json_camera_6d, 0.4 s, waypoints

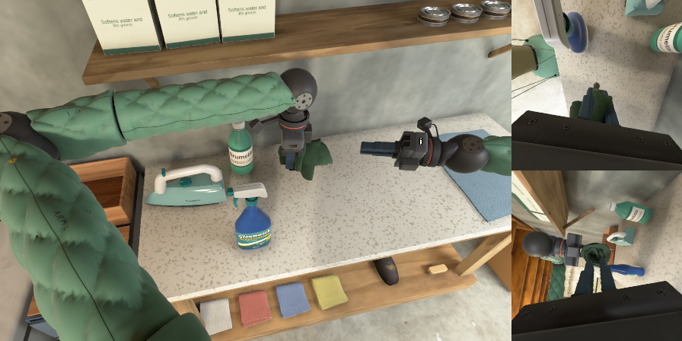R 270 -55 704, -95 -8 29, 25 32 91, 13. L 87 -23 743, 3 67 74, 6 -74 67, 12. Base. Camera 804, -2 -68 -73
{"right": {"position": [0.270, -0.055, 0.704], "rotation": [0.169, -0.945, 0.281, 0.254, 0.317, 0.914], "gripper": 0.013}, "left": {"position": [0.087, -0.023, 0.743], "rotation": [-0.998, -0.023, 0.057, 0.055, -0.740, 0.671], "gripper": 0.012}, "base": [0.000, 0.000, 0.000]}

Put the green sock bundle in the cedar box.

{"right": {"position": [0.269, -0.055, 0.705], "rotation": [0.169, -0.944, 0.281, 0.253, 0.318, 0.914], "gripper": 0.013}, "left": {"position": [-0.068, -0.013, 0.707], "rotation": [-0.953, 0.239, -0.189, -0.303, -0.700, 0.647], "gripper": 0.006}, "base": [0.000, 0.000, 0.000]}
